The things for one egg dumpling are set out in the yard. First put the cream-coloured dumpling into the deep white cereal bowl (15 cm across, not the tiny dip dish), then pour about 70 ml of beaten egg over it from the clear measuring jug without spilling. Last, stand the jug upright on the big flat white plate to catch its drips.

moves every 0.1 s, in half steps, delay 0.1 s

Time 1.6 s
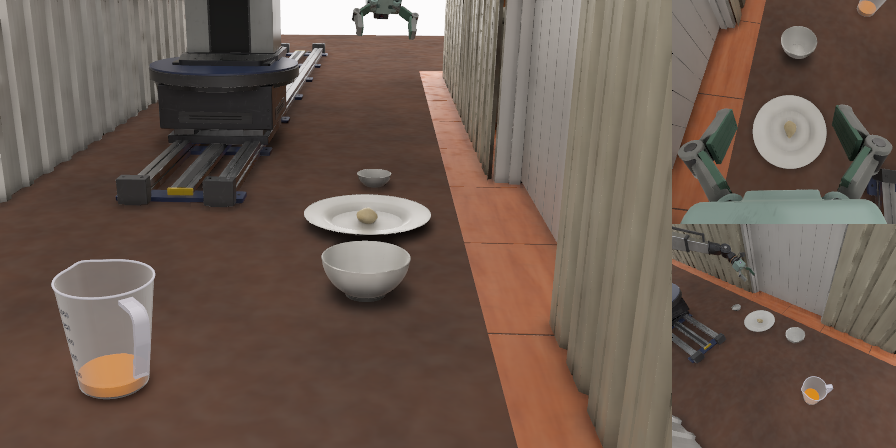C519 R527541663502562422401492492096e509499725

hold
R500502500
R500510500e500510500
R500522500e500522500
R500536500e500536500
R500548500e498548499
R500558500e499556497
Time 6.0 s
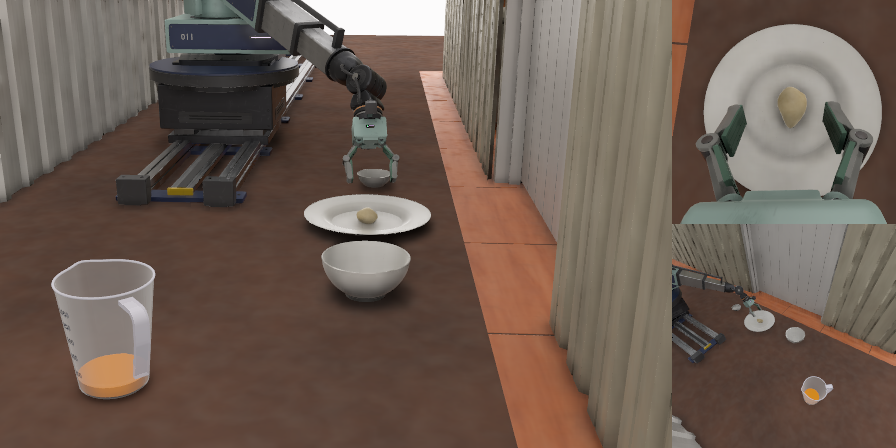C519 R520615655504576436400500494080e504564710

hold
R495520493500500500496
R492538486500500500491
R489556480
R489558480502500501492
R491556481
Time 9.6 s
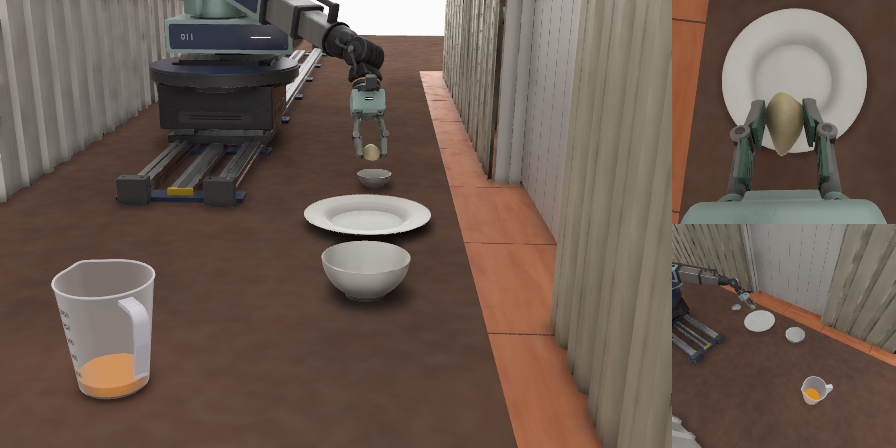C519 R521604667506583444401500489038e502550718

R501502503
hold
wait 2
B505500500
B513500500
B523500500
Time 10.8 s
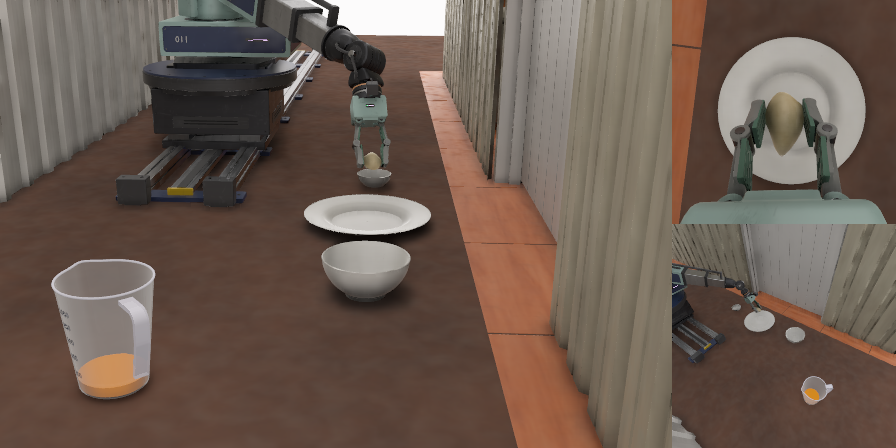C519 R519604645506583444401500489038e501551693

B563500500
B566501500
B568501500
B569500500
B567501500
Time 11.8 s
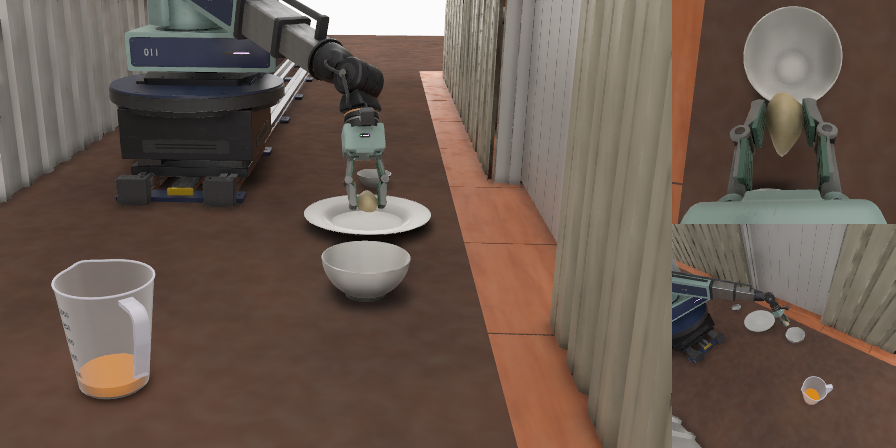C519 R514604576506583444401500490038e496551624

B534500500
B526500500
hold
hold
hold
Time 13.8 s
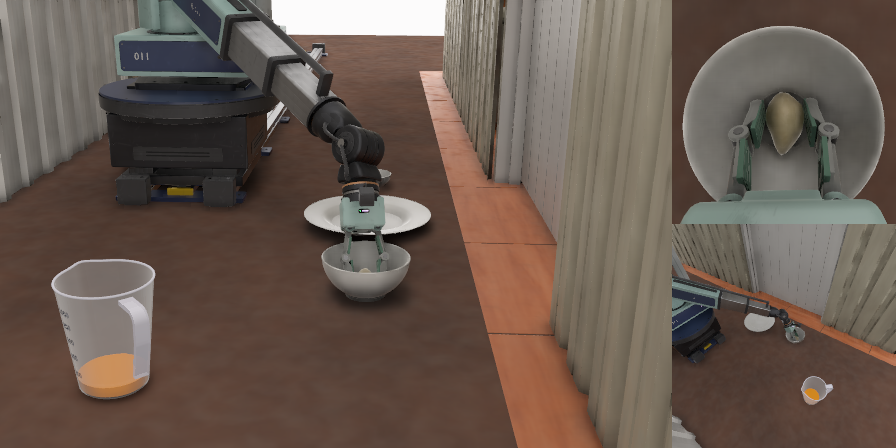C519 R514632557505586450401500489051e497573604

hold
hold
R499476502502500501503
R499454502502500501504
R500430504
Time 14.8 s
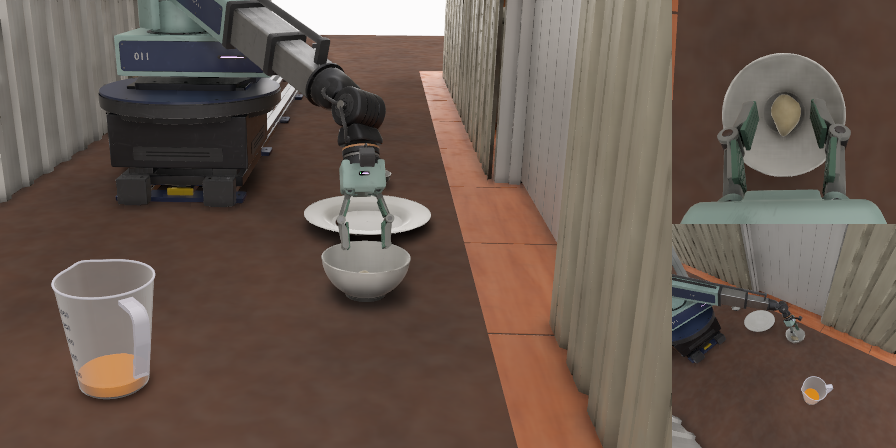C519 R513611558504587450400499491055e496553605

R445444416495526509500
R438464404496528511495
R435476397495530513500
R433482396495532513500
R432482395493532512500
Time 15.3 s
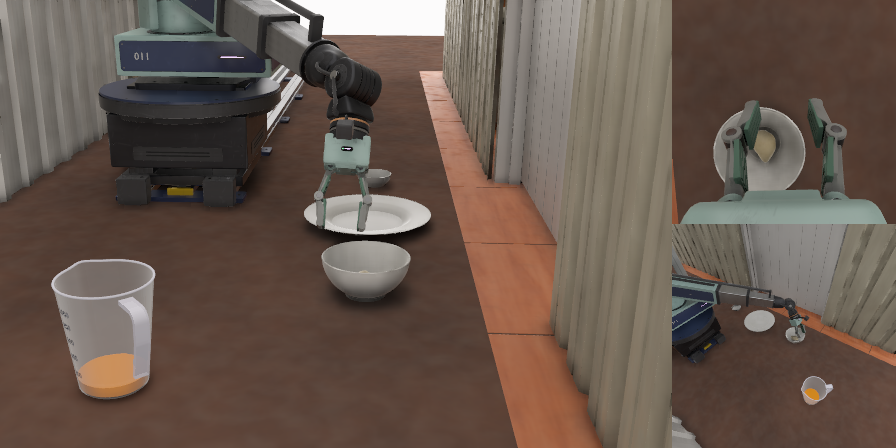C519 R500600538487585449401492511050e494547586

R433482396493532512497
R433480396492532514500
R433482396492532514500
R432482395490532513500
R433482396490532513496
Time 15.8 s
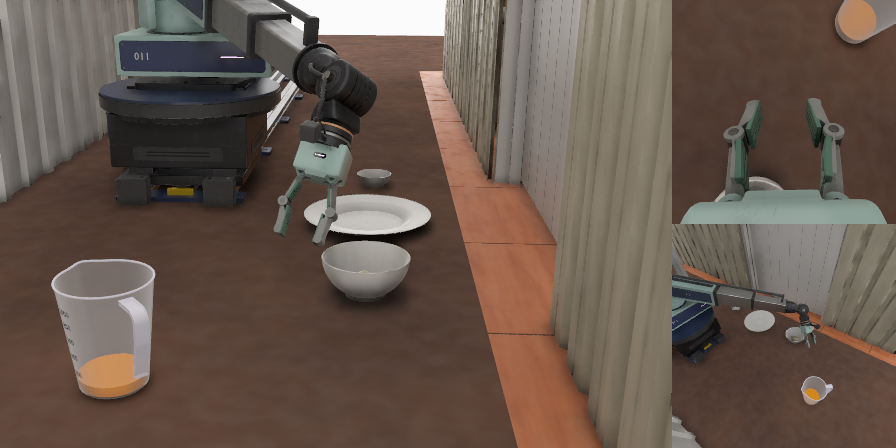C519 R485596515467580450408484536047e492546563

R433482396489532515500
R435482397489532515500
R433482396489530515500
R432484398487530513496
R432492402488530516500
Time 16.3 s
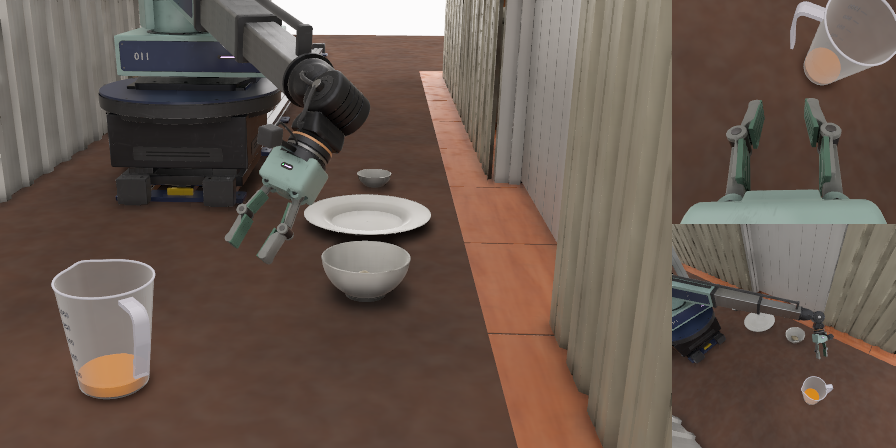C519 R470592491447572455422479558041e490548537

R434504410488530516500
R445518431491526516500
R456526453495520513500
R473522475498512508500
hold
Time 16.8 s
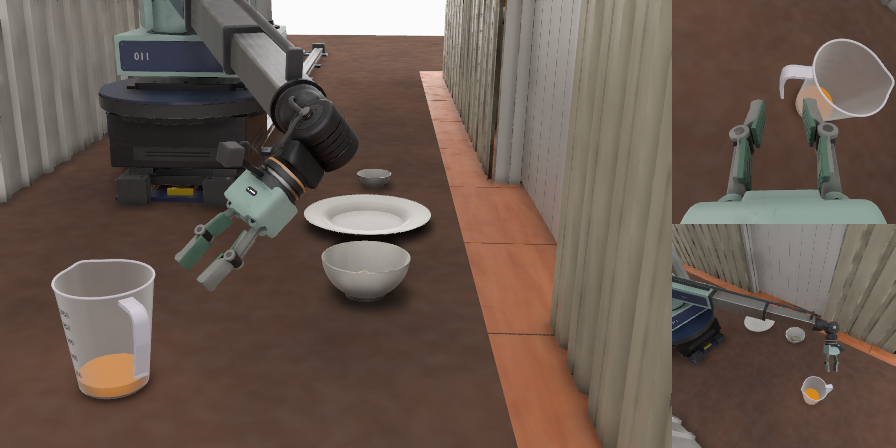C519 R457595475431562462437476574039e488555519

hold
hold
R493520496499500502500
R486540492499500502497
R478560490
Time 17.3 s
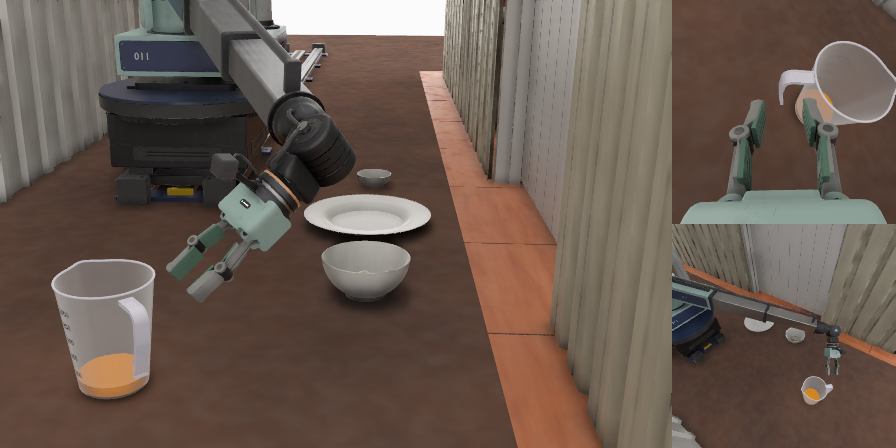C519 R455599474430561463439475575039e487559518

R476564490
R472566488
R469564486
R463556483
R462550482
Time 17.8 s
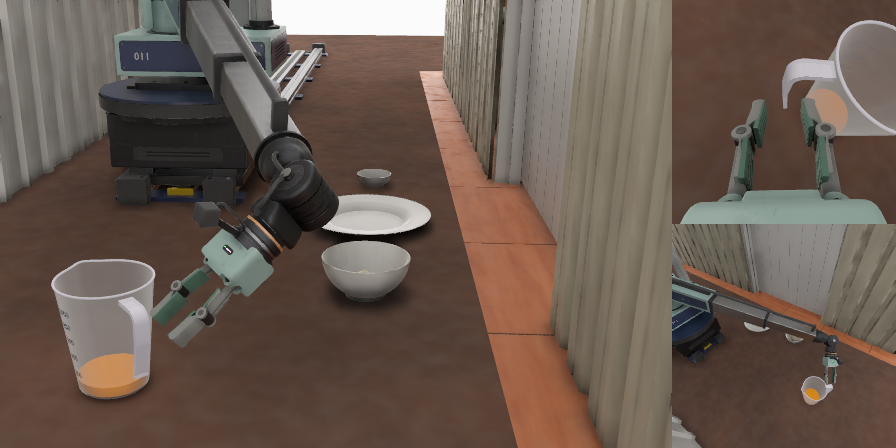C519 R449613471430561463439475575036e481572515

R462540482498502499500
R463532483498502499497
R469526486
R476522490500500500492
R484514495
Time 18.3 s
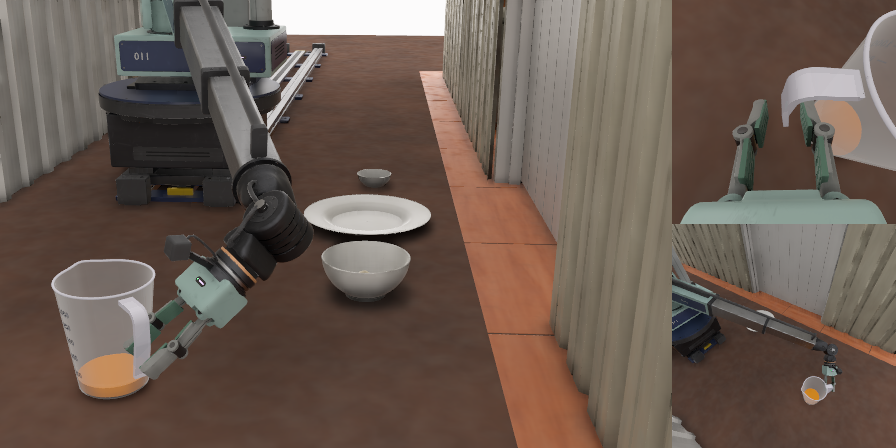C519 R441620467430561463440476576028e475578511

hold
hold
R500500500500500500472
hold
hold
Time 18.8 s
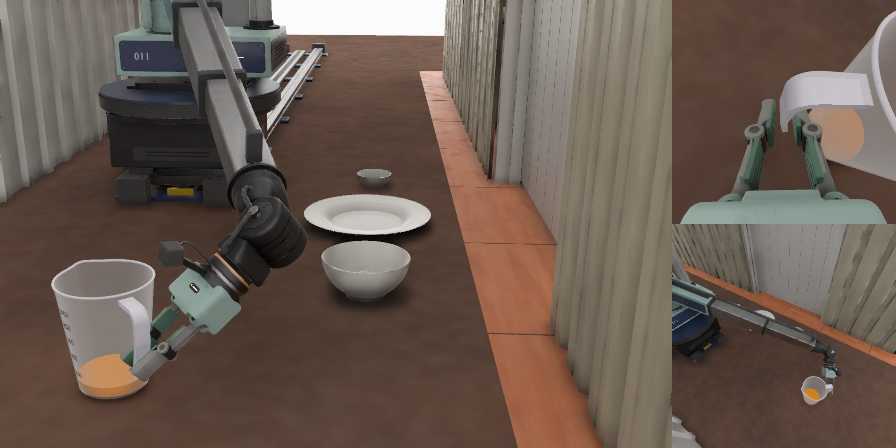C519 R440621467430561463440476576011e474579511

hold
hold
hold
R502476501500498500500
R503450502503496499500
R508414507503494499500
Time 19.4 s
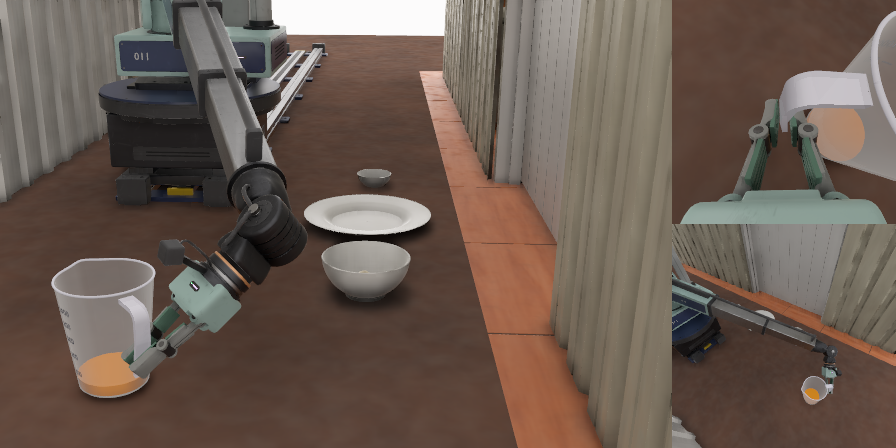C519 R441617467430561462439476575011e474576512

R515398511502492501500
R533390522500488500500
R552400533500486500500
R577422547498484499500
R592448556498482499500
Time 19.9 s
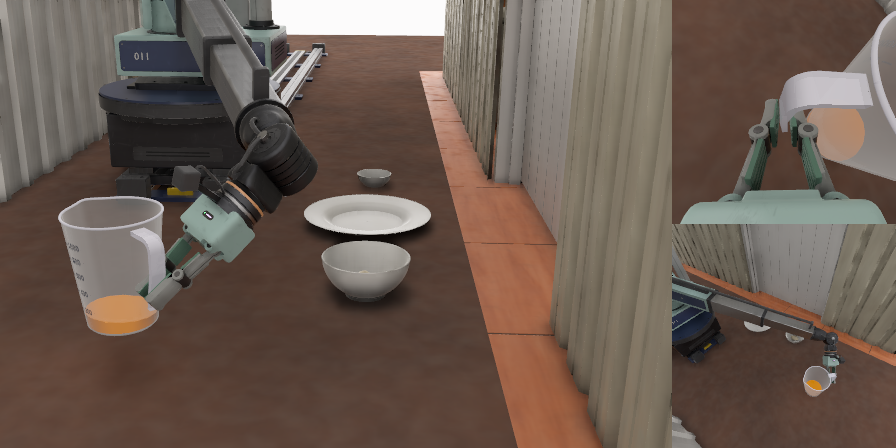C519 R449596473435562456432477569011e479556521

R601470564498480499500
R605486566498480499500
R606496569498480499500
R606500569498482499500
R607500570498482499500
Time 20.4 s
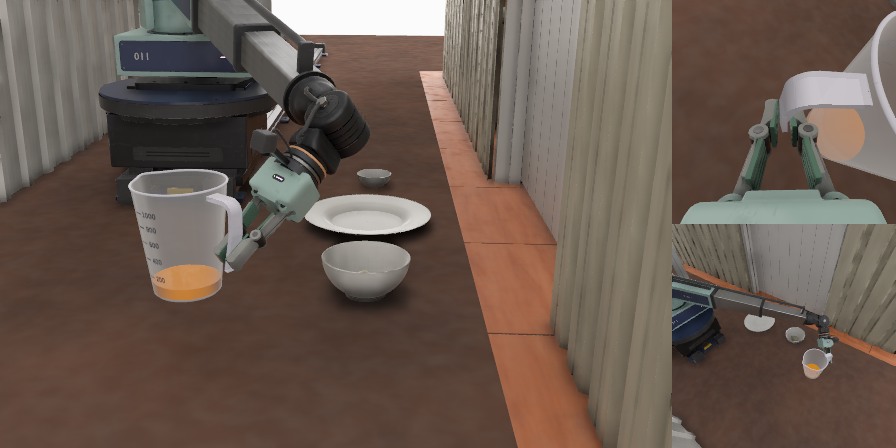C519 R473592488443562446422479559011e495552541

R607500570499482497500
R605498571499480497500
R604498572499480497500
R604498572499480497500
R603498574499480497500
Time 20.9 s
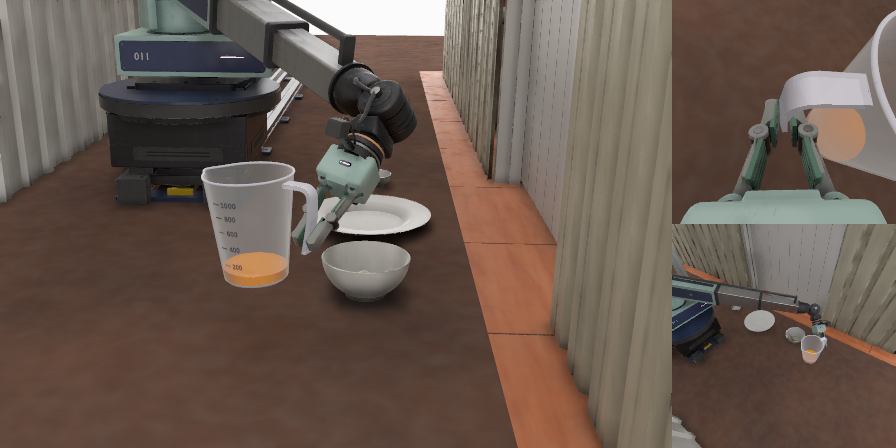C519 R496592504453562437413482547011e510552561

R603498574499480497500
R603498574499480497500
R604498575499480497500
R603498577499482497500
R602496576499482497500
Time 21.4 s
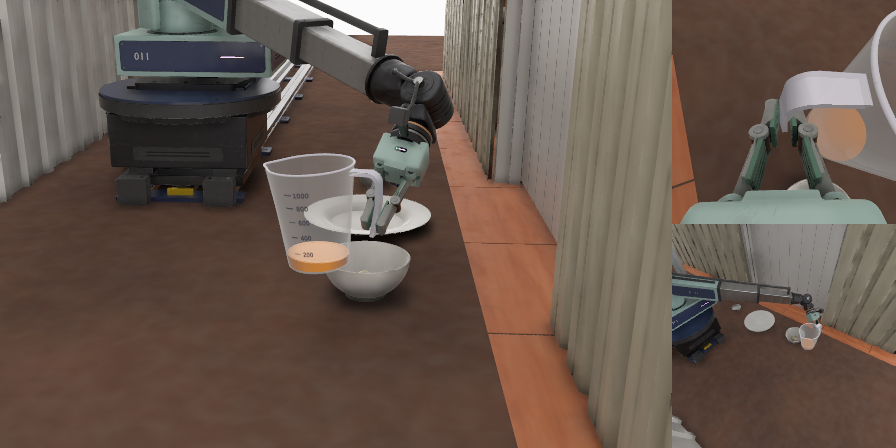C519 R520592521465562430407485533011e524551580

R602494576499482495500
R603492574498482492500
R603488574498484487500
R603484570496486484500
R601480569495486481500
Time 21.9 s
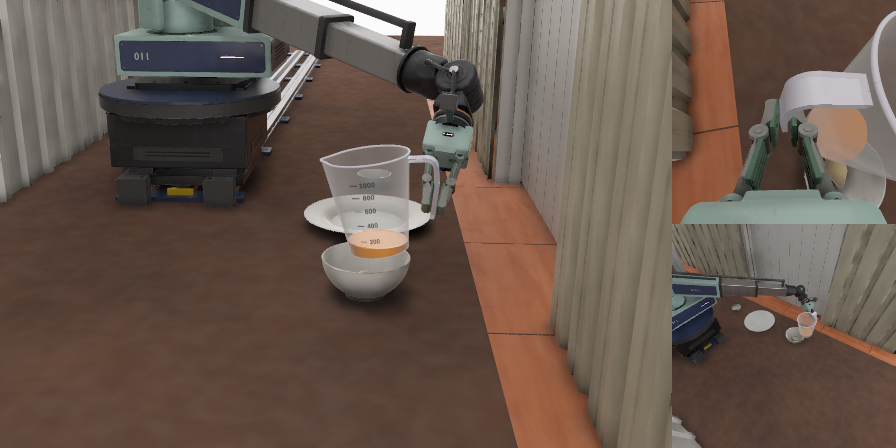C519 R543590538479563425403493521011e537549597

R598478567496488479500
R593478564498488480500
R581480555498490483500
R564484545497492485500
R539490528
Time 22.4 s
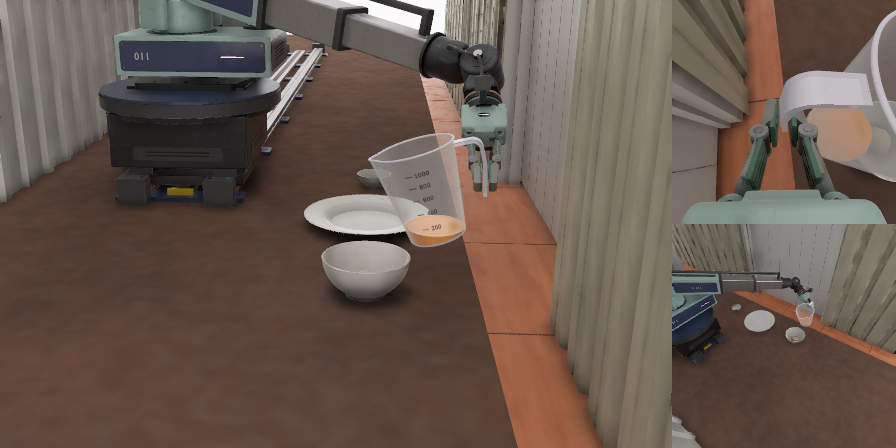C519 R562585551495563423401508513011e546545611

R518494513
hold
hold
hold
R497502501500500493500
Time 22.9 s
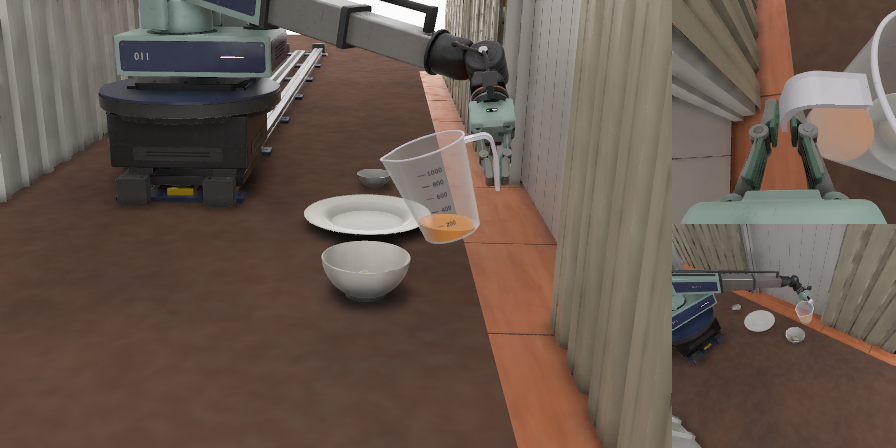C519 R565585553497563422401510512011e547545612

R495506501498500483500
R490512501496500472500
R486516501495500465500
R480516502494500462500
R477512503494500459500
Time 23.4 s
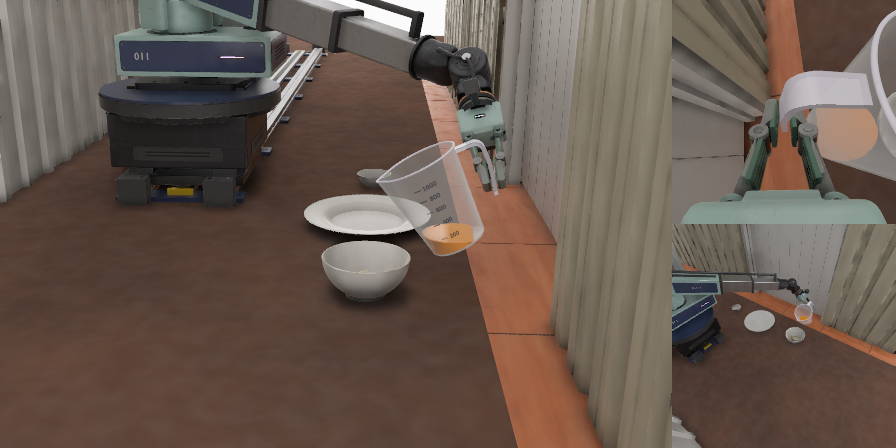C519 R562588553510560421406532512011e538548614

R475502504495498458500
R469494505495498458500
R465484505495500458500
R465480505495500458500
R463480504496500460500
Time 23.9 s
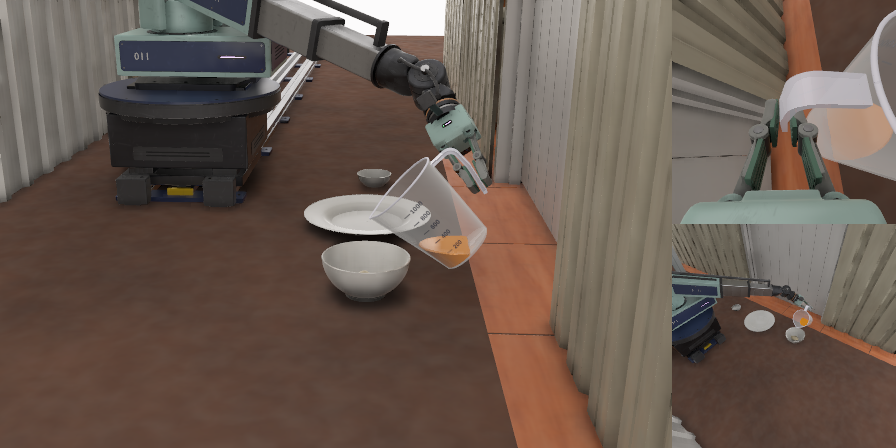C519 R556586554530549418422562509011e521552617

R463484504496500463500
R466486506496500467500
R470488503496500472500
R475488504496502475500
R477490503498502480500
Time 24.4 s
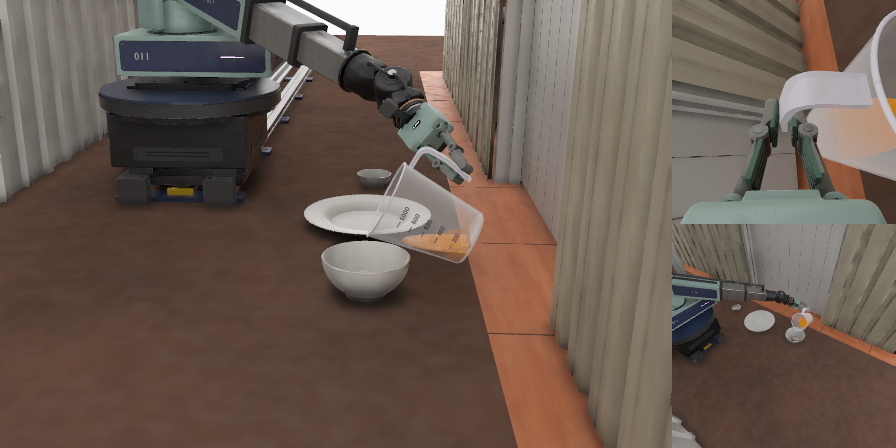C519 R548583554541538417440580507011e509555619

R480494502498500483500
R485496503498500487500
R487496502499500490500
R492494502500500493500
R492494502500500493500
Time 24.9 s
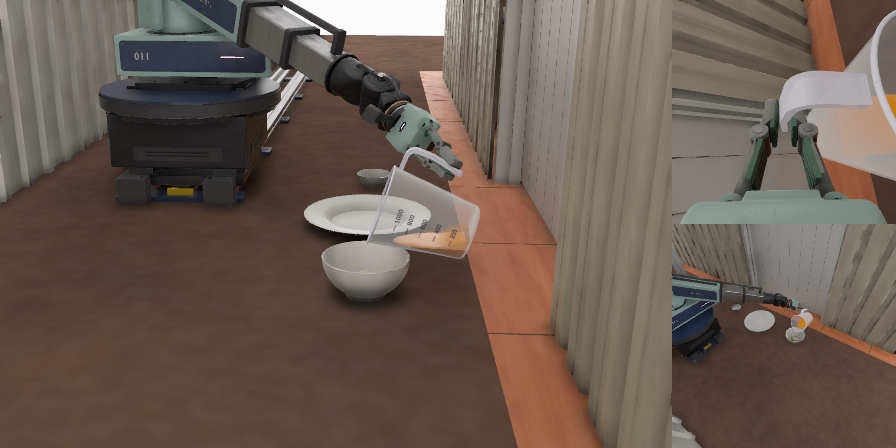C519 R545582555544533417449586506011e504556620

R493494500499500495500
R493496500499500495500
R493496500499500495500
R493496500499500495500
R493496500499500495500
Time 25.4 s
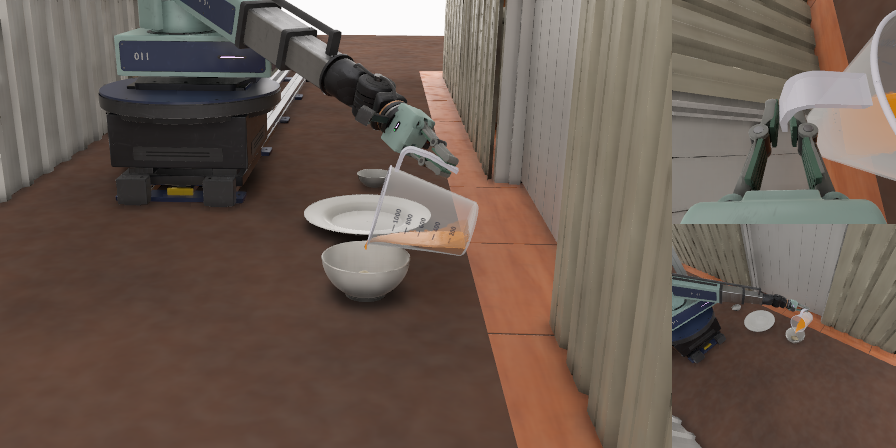C519 R543581555546530416453588506011e501556620

R493496500499500495500
R492496502499500495500
R492496502500500496500
R493496500500500496500
R493496500500500496500
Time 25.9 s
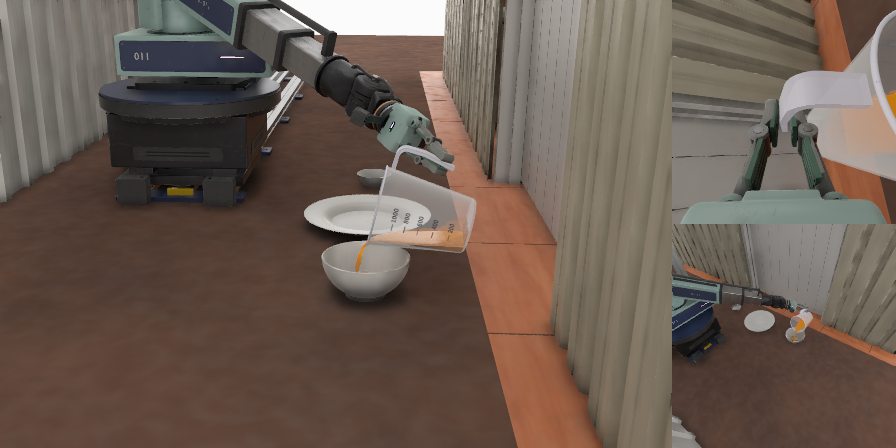C519 R542580555547528416457590505011e499557621

R495496501499500495500
hold
hold
hold
R500500500
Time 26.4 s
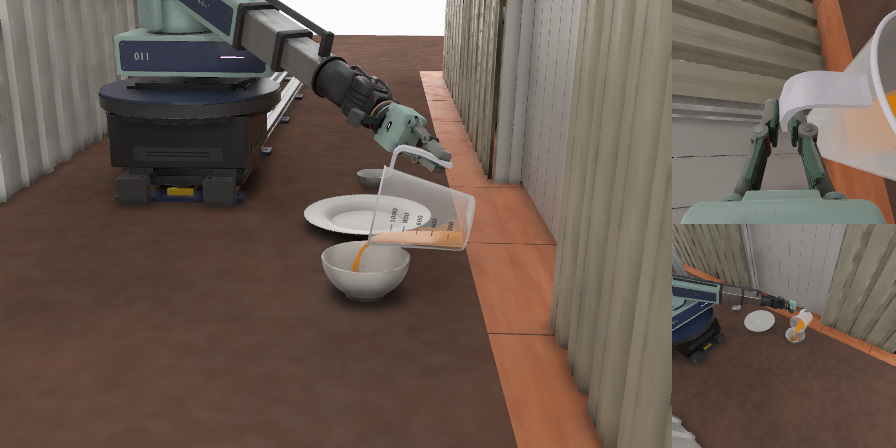C519 R541580555548526416459591505011e498557621

hold
hold
hold
hold
hold
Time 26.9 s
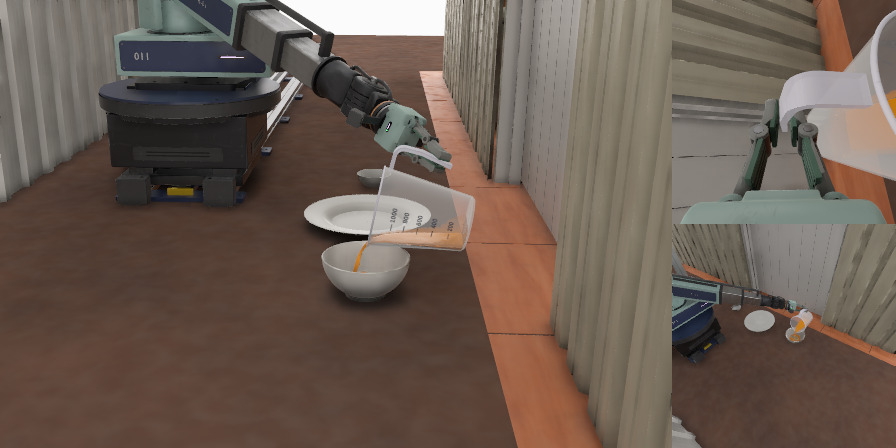C519 R541580555548526416459591505010e498557621

hold
hold
hold
hold
hold
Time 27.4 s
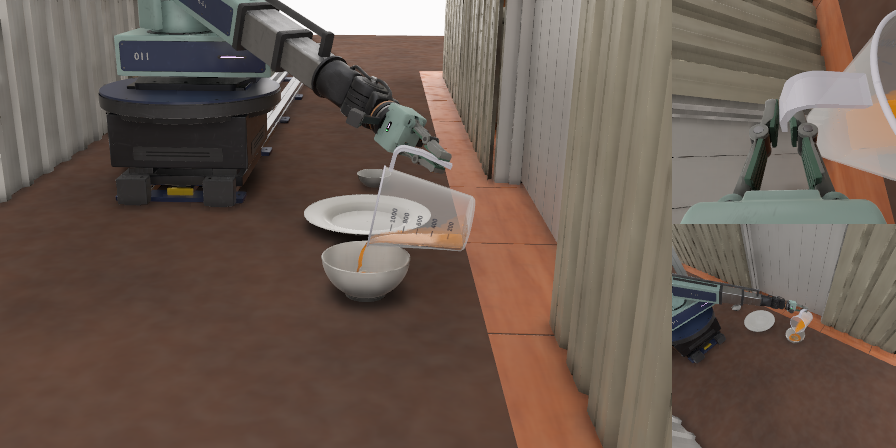C519 R541580555548526416459591505010e498557621

hold
hold
hold
hold
hold
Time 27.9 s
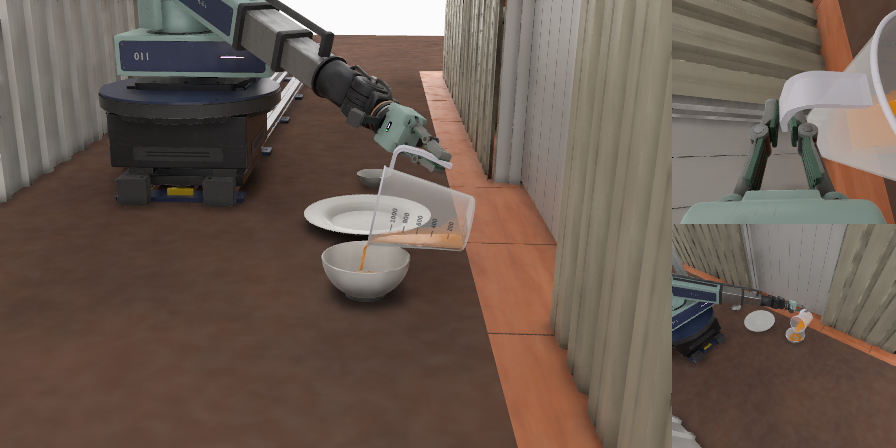C519 R541580555548526416459591505010e498557621

hold
hold
hold
hold
hold
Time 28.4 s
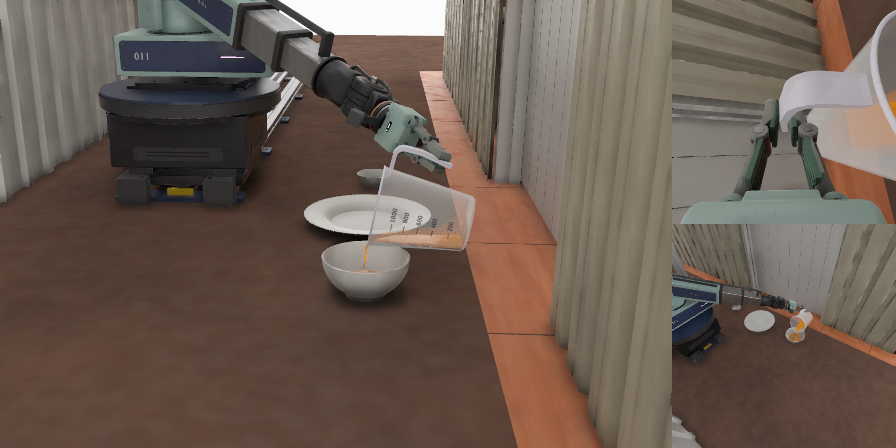C519 R541580555548526416459591505010e498557621

hold
hold
hold
hold
hold
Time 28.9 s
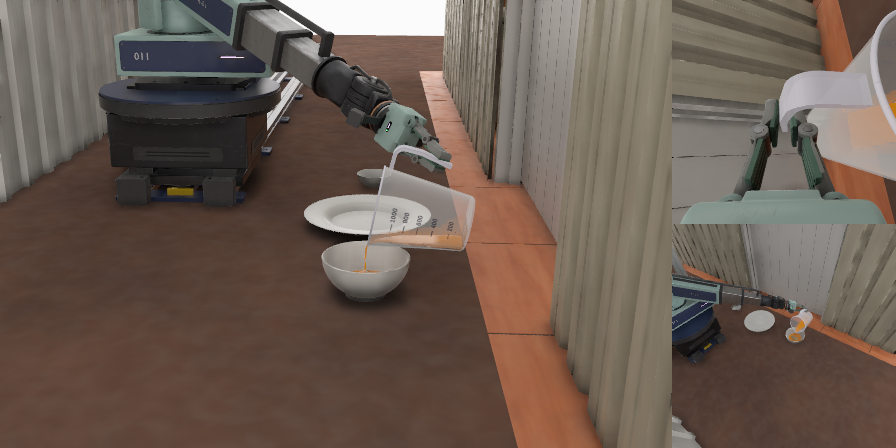C519 R541580555548526416459591505010e498557621

hold
hold
hold
R513504498501500510500
R526508495502502520500
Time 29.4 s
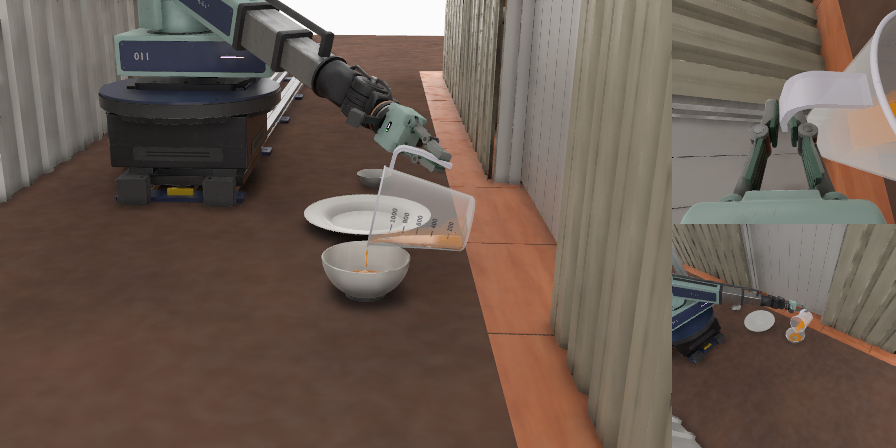C519 R541580555547527416458590505010e499557621

R538514494503502530500
R541518494506502534500
R541518497507500536500
R540518496506498538500
R537516496506498538500
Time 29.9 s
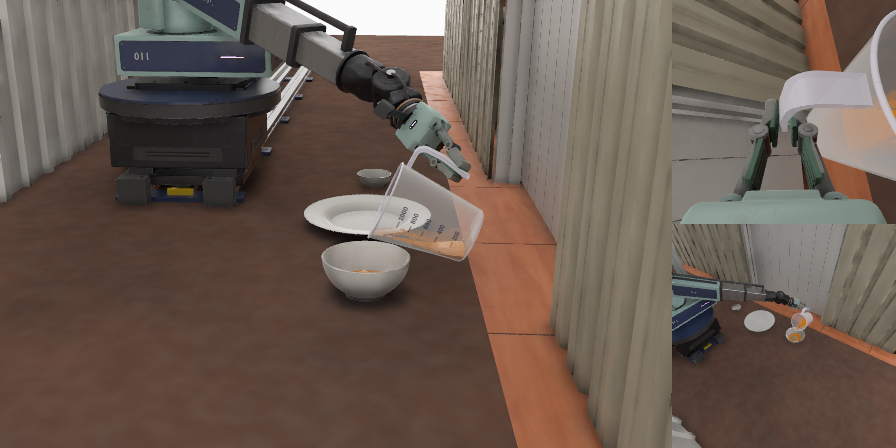C519 R550584554538541417436577508010e512554619

R540512496506498538500
R537508496504500540500
R535510495505500542500
R530512497505498542500
R524510495505498542500
